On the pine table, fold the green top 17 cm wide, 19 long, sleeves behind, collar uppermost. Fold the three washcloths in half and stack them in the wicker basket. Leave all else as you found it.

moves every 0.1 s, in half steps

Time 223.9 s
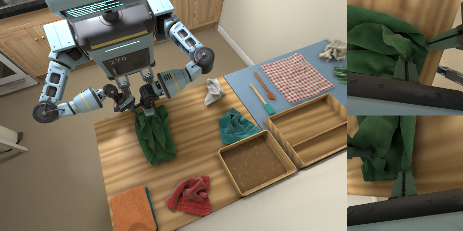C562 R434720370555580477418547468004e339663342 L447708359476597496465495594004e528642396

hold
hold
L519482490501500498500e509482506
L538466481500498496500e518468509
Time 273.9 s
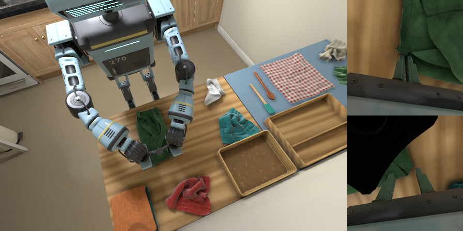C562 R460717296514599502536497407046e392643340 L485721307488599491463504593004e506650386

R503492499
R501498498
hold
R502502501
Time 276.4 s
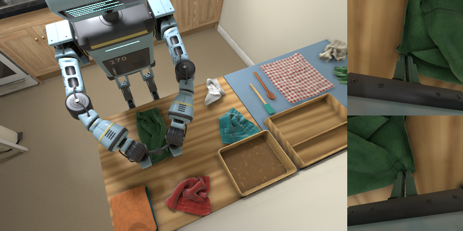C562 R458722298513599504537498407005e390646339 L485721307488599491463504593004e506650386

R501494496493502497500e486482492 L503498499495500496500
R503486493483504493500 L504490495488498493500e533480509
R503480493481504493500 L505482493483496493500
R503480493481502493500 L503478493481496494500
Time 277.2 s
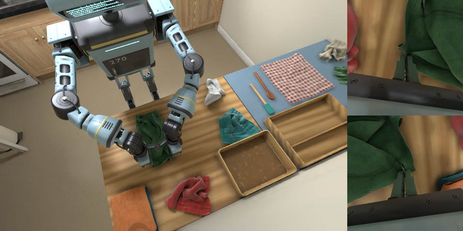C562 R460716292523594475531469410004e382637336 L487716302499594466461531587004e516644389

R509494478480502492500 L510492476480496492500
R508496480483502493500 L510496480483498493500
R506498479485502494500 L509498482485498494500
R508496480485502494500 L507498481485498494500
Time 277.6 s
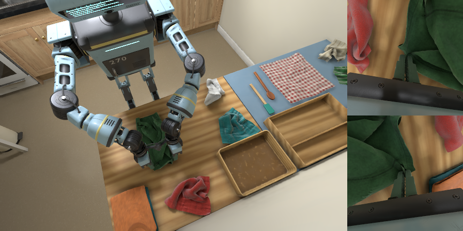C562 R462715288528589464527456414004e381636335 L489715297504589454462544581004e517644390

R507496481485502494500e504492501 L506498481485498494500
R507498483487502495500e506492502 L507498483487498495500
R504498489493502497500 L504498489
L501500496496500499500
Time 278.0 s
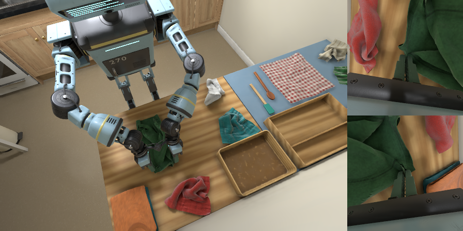C562 R463715285529585457525449417004e382635336 L490714294507585448462551578004e517644390

R500500500500500500495
hold
hold
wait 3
R497482507 L497482507502500501500
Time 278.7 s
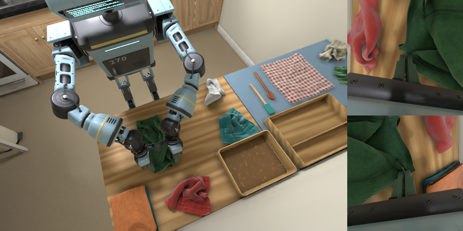C562 R463715285530585457525449417003e382635336 L490714294507585447462551577004e517644390

R494462515502500501500 L492462514504500501500e514468503
R493450517504500501500 L491450516504500501500
R490454520506500502500 L491452518506500502500
R486454529 L489454528
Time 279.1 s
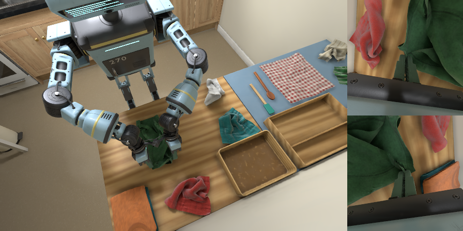C562 R462707288529586458525451417003e378628335 L489707297507586449462549578004e520637391

R484454539504500501500 L483454538502502501500
R482454546e472456500 L480454546502502501500
R481454548e469452503 L479454548
R477462553 L477460553
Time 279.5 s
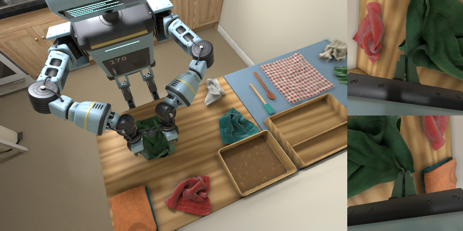C562 R458696298529587460526453416003e371619335 L484695307506587451462547580004e526630394

R473470558498500499500 L474466559498498499500e523466518
R472472564 L471470562496498499500e522468520
R472472564496500499500 L473474562496500499500e516474515
R475480563494500498500 L473482562494500498500
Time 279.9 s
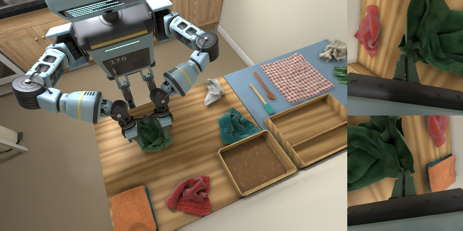C562 R452689311529586458525451417003e364612336 L479689320507586449462550578004e531624398

R474494565493502497500 L472494564493498497500
R472496564493502497500 L471496562493498497500
R473500562491502496500e488492502 L471496562493500495500
R474506561489502496500 L471504562491498494500
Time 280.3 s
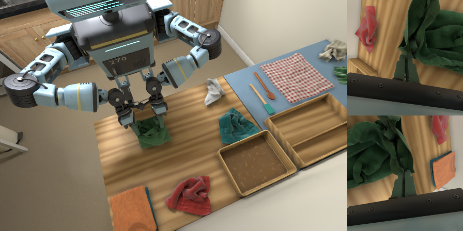C562 R446688323531583454523446419003e360610336 L474688332509583445462554575004e533622400

R474514561488502497500 L474514561489498496500
R474518559488502497500 L474520559487498495500
R477522558487502495500 L475520557487498495500e484514485
R477526553487502495500 L475526552487498495500
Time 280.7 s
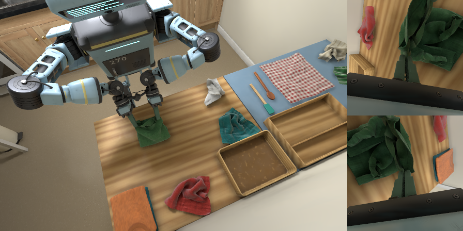C562 R440691337533577445520437425003e361614335 L467691347513576437464563569004e532625399

R478530549487502495500e529532492 L476530549487498495500
R479534548487502495500e540538497 L476534549487498495500
R480536546486502497500 L479534548488498493500
R482536540488502497500 L482536540490498494500
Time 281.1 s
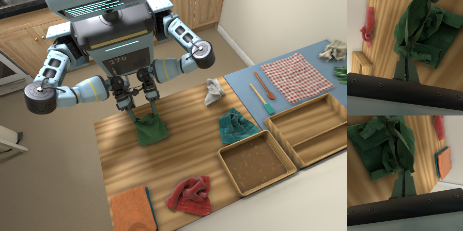C562 R436697346535570438517430430003e369622334 L463697356516570431465570562004e525632394

R485538533491502496500 L486540535491498496500
R487536527489502496500 L487536532491498496500
R490534526489500496500 L486534529491498496500
R493520519 L491520518493500497500
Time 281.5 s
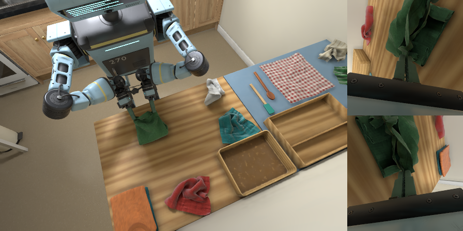C562 R433706354536563432513424437003e376634335 L460706364520563425467576556004e519642391

hold
R500500500
L500502500
hold
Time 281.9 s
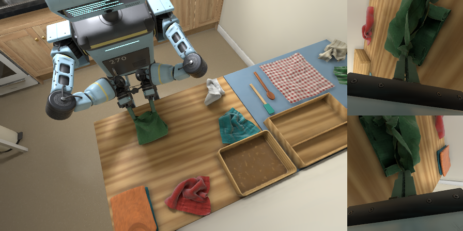C562 R432707355537563431513423437003e377635335 L459706365520562424467577555004e518644390

R500502500 L500502500
R500510500496502500500e516508502 L499510502499500497500
R499520502494502500500 L499520504495498496500
R499526502492502499500 L499524504493498495500
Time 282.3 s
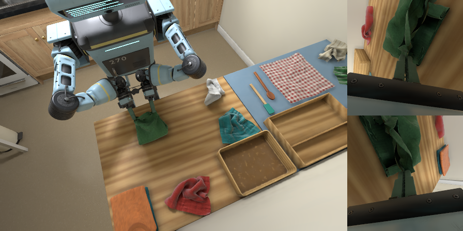C562 R432709355536561430513422439003e379637335 L459709365521561423468578553004e516646390

R497526501492500499500 L498524506495500496500
R499522502494500500500 L499522504495500496500e483514495
R500520500496500500500 L499522502494500498500
R500518500496500499500 L499520502496500499500
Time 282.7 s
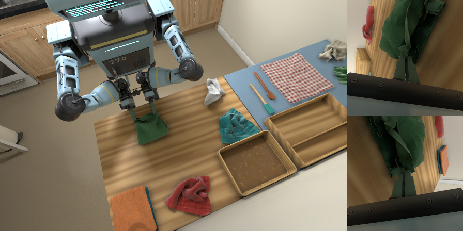C562 R432714355536558427512419442003e382642336 L459713366523557421470581550004e513650389

R500518500496500499500 L501518503496498499500
R500510500 L500510500
R500504500498500499500
hold
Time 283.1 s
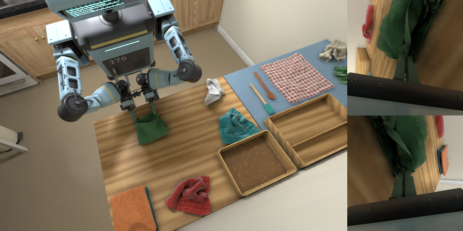C562 R432716355537556426512418444003e383645337 L459716366524555420470582548004e512652389

hold
hold
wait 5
R499502504499500502500 L500500506
R494502509499500504500 L499502513501500498500
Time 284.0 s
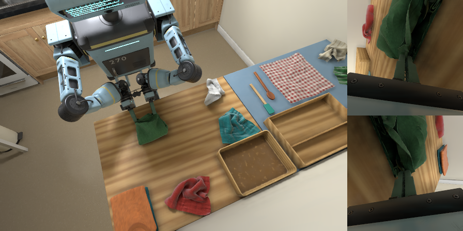C562 R432717356536556425512418444003e383645337 L459716367524556420470582548004e512652389

R493504512499500504500 L499504514
R493504512499500504500e515506506 L499504514
R493504512498500506500 L500504515501500498500
R496502511 L500502515
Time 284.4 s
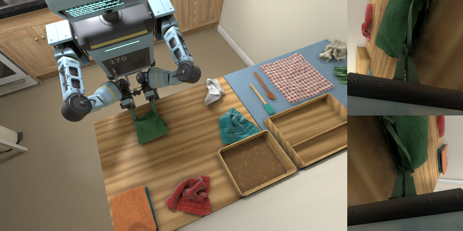C562 R431717358535556425515418445003e386647338 L459717370525556421471582549004e511654389

R497502507499502502500
L499500504
hold
hold
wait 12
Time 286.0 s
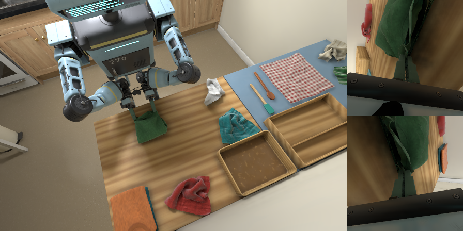C562 R430717359534556424515417445003e386648339 L458717371525556421472582549004e510655389

R500500500499500502513 L500500500500500500512
hold
hold
hold
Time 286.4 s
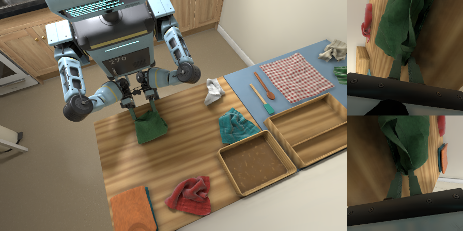C562 R430717359533556424515417446016e387648339 L458717371525556421472582549016e510655389

R500500500500500500510 L500500500500500500510
R496500505500500504500 L498498506504500495500
R493498512502498512500 L497498514508502490500
R484496524507498520500 L495498528518502492500e493496495
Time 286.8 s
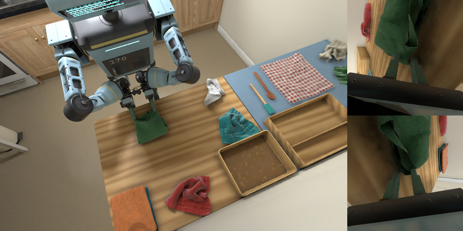C562 R429717360531558425519418445026e387648339 L458717372526557422475582552026e509655389

R475496531515500523500 L497498540525500497500e504494500
R468498522522502521500 L509496536529500503500
R465496507526502517503 L522496526529500507503
R464494499526502515500 L526496521530500510500
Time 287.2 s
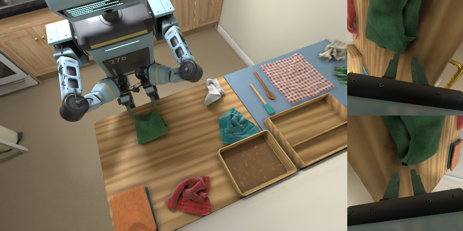C562 R423716365521572434530431435029e382644337 L460716380525572435474570567029e515652391

R465492495527504513497 L527494519527498513497
R471494491529510503500 L528492511523492518500
R479494483530516495500 L528492500519486523500
R483494478529520492500e413464491 L528494494518482526500
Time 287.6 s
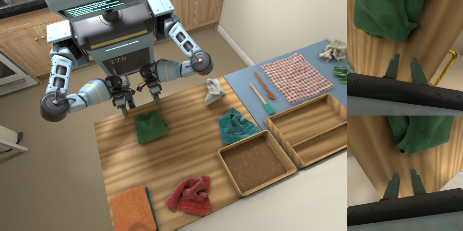C562 R417715362515585449528447420026e366637334 L466714382518585450463553576026e529647398

R484494476530522490496 L531494493517480528496
R485492479530522490500 L531494493517480528500e563476557
R483492478530522490500 L528492494517480528500e557476557
R483492478530520490500 L528492494517480528500
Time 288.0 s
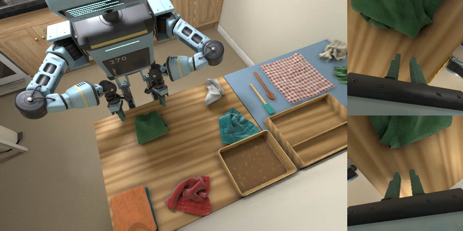C562 R414713358514592464513463408022e348631334 L471713381508592462445536575022e543642410

R485494477530522490496 L528494494517480528496
R494494472525524491500 L526496484514478525500
R501496466523526492500 L525500475512476524500
R504498463520526493500 L524502471510476523500
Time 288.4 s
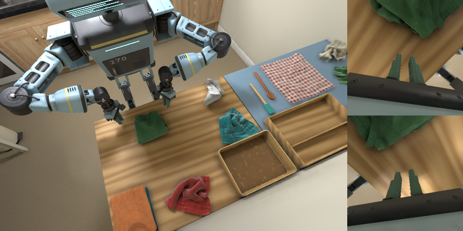C562 R412712351516597483492484402018e335629338 L477712377492596474426512567018e551640421

R505498461520526493496 L525502469510474523496
R505498461520526493500 L523502468509474525500
R507498462518526492500 L523500468509474525500
R507498462518528492500 L525500469508476523500
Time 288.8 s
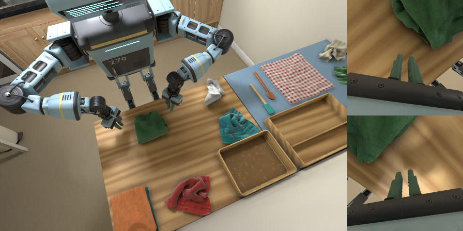C562 R413712343520598494472499404014e330630339 L483712371479595478415493552014e554641428

R506498464518526492500e492498503 L523500470508476523500e508498518
R503498475512516496500 L514498480505484515500
L506498491502494505497
L501500498500500500497
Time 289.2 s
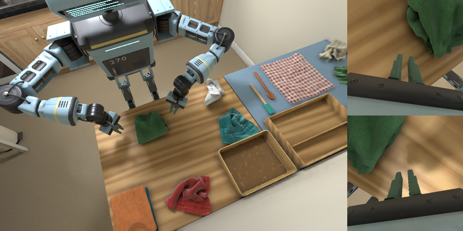C562 R414711338522598500460509409014e329629340 L486712366471594479411482541011e555641430

L500500500500500500500
hold
hold
R508506497497486501506 L499504491492514503503
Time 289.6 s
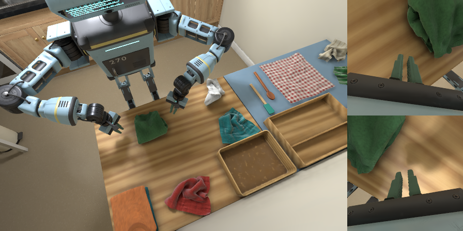C562 R414711338522598500462509408014e329629340 L486712366471593479411482542011e555641430

R516512491497472503514 L496508483484526507504
R520516488497466503500 L497510480482532508500
R520514488497464503508 L498510478479532509500
R519514490497464503500 L497510480479532509500
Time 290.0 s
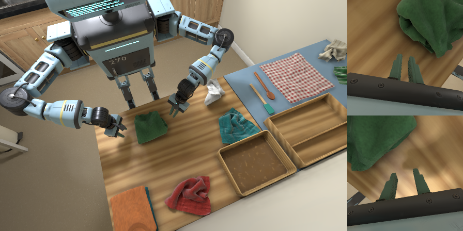C562 R418714336519598503486506401036e335630338 L485714361460588474424484564015e556644432

R517512490497466503508 L497510480480532507504
R517514490495466502500 L496508479480532507500
R519514490495464502508e532500491 L495508481481532510500
R517514490497464503500 L497508481481532510500
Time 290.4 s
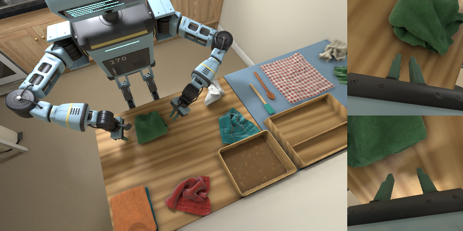C562 R422717334516599505512503401052e341632336 L484716357448581473443490581019e555648432

R518512488497466503508 L497508481479532509503
R519514490497466503500 L495506481480532507500
R517512490495468502500 L497508481482530508500
R511508494497480503500 L498506488487520506500
